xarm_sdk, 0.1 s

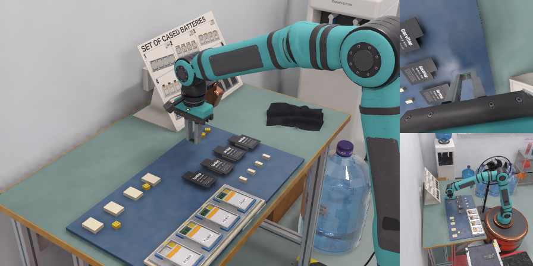R 743 -143 59, 0 0 -100, 99 -10 0, 22. Camera 34 904 863, 46 -71 -53, -84 -55 0
arm.set_servo_cartesian([742.6, -142.9, 59.2, 179.9, 0.0, 84.2])
arm.set_gripper_position(173)

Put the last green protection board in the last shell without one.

arm.set_servo_cartesian([714.2, -85.6, 66.8, 179.9, 0.0, 98.1])
arm.set_gripper_position(143)
